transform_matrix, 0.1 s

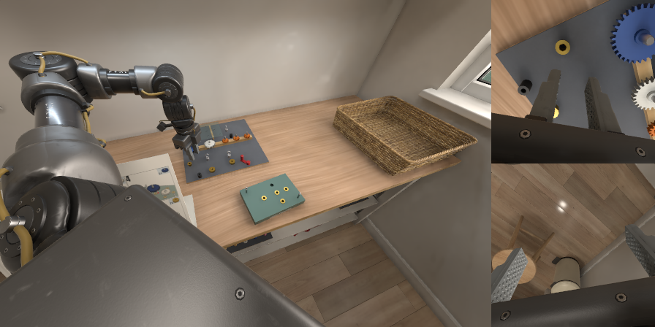R 404 -336 1071, -1 0 -100, 96 29 -1, 110. L 392 482 908, 0 0 -100, 96 27 0, 29. Base. Head 33 49. Camera 116 44 1391, 55 36 -75, 55 -83 0
right matrix: -0.287 0.958 -0.006 0.404 0.958 0.287 0.000 -0.336 0.002 -0.006 -1.000 1.071; gripper: 0.110
left matrix: -0.268 0.963 0.003 0.392 0.963 0.268 0.000 0.482 -0.001 0.003 -1.000 0.908; gripper: 0.029
base: 0.000 0.000 0.000
head: 0.583 0.853

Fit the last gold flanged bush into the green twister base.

right matrix: -0.286 0.958 -0.005 0.403 0.958 0.286 0.001 -0.338 0.003 -0.005 -1.000 1.071
left matrix: -0.268 0.964 0.003 0.393 0.964 0.268 0.002 0.480 0.001 0.003 -1.000 0.909
base: 0.000 0.000 0.053
